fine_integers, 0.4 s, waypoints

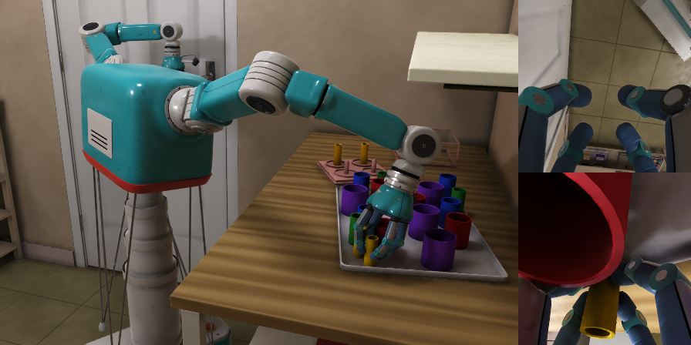R 123 -759 38, -39 5 -92, -49 -86 16, 18, tips 0 -16 122, 16 0 122, 0 16 122, -17 0 123. L 302 385 161, -1 0 -100, 0 -100 0, 31, tips 0 23 123, 22 0 123, 0 -22 123, -22 0 123. Base. Camera -526 -1282 474, 56 76 -33, 81 -59 1
12328,-75948,3808,29138,-8122,-6196,1829,0,-1555,12221,1583,0,12197,0,1613,12198,-1673,0,12266,30180,38494,16134,-31396,12,85,3141,0,2262,12290,2221,0,12292,0,-2219,12292,-2219,0,12293,0,0,0

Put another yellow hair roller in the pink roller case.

12306,-75885,6920,29146,-8121,-6192,232,0,-819,11855,411,0,11658,0,511,11635,-361,0,11706,30201,38467,16135,-31392,11,94,3189,0,2274,12291,2306,0,12263,0,-2305,12263,-2304,0,12264,2,0,0
